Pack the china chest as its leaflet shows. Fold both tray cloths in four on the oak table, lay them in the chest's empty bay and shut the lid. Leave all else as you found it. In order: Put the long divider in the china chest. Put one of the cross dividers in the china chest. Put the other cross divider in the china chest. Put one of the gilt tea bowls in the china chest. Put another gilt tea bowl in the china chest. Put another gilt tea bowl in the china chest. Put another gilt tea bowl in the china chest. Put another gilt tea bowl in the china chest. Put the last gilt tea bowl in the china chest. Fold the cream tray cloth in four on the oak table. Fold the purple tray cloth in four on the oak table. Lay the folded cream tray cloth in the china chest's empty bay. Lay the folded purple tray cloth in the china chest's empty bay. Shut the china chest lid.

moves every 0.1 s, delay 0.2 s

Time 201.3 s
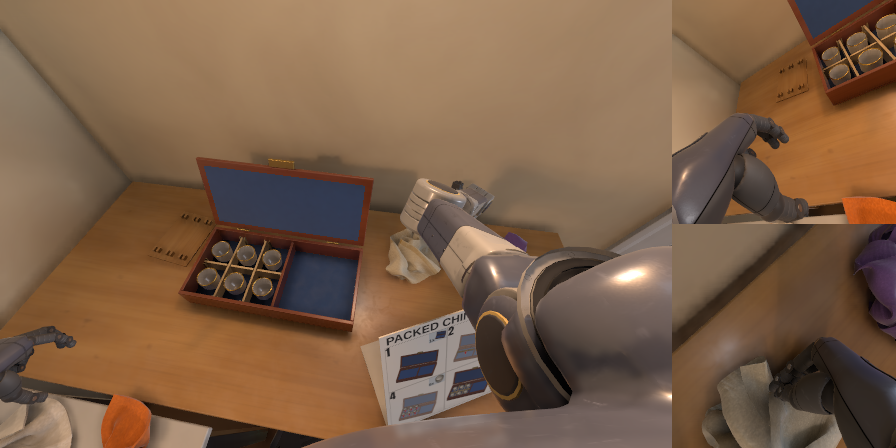C554 R584690370436577500577564500000t516549624i525549625m506547625r490540563l479539557e546593324 L370639266500600500513500401073t515497624i524410626m507409625r490460566l479461559e391549176 E481553

Rl500500498
Rr499500497l500501498
Rr499501497l500501498
Rl500501498
hold
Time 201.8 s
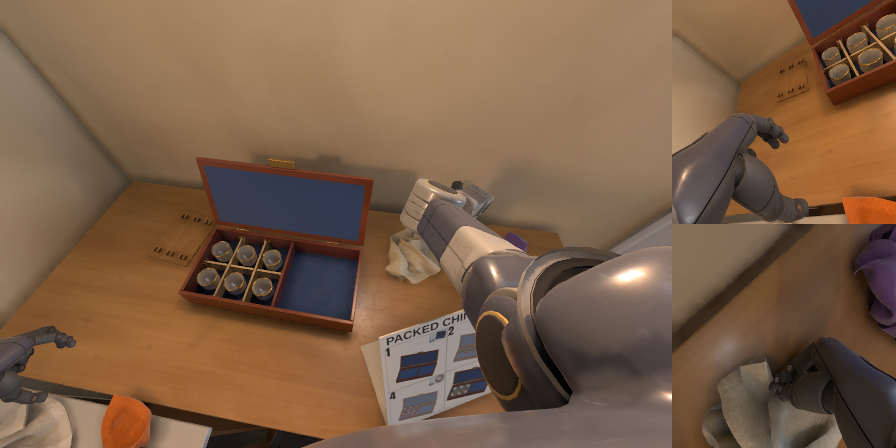C554 R584690370436577500577564500000t516549624i525549625m506547625r490540559l479540553e546593324 L370639266500600500513500401073t515497624i524410626m507409625r490460566l479461559e391549176 E481553

Rr500501499l500501499
hold
Rr500502499
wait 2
R500498499
R500496499
R500493499
R500491499
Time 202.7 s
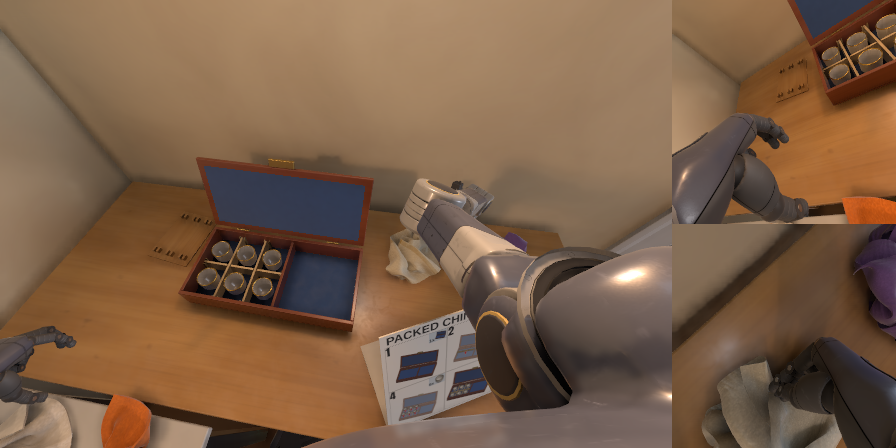C554 R584690369436577500577564500000t516549624i525549625m506547625r490543556l478542551e546593324 L370639266500600500513500401073t515497624i524410626m507409625r490460566l479461559e391549176 E481553

R500489498
R500487498
R500486498
R500487498
R501489498t499494500i499501500m500504500r500499503l501499502
